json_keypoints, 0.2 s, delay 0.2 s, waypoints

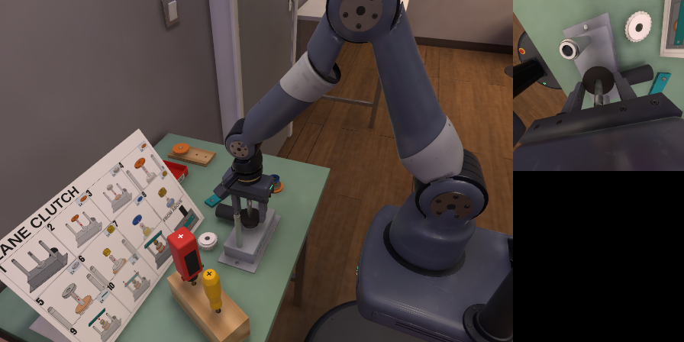R 453 39 894, -1 0 -100, 100 2 -1, 56. Base. Camera 181 584 1533, 32 -70 -64, -92 -40 -3
{"arm": {"points": [454.0, 39.5, 1013.8, 415.3, 38.3, 894.1, 491.1, 39.9, 893.6]}, "base": [0.0, 0.0, 0.000]}

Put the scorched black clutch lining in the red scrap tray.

{"arm": {"points": [457.0, 35.8, 1100.6, 422.5, 34.8, 981.1, 488.2, 36.3, 980.2]}, "base": [0.2, 0.6, -0.001]}
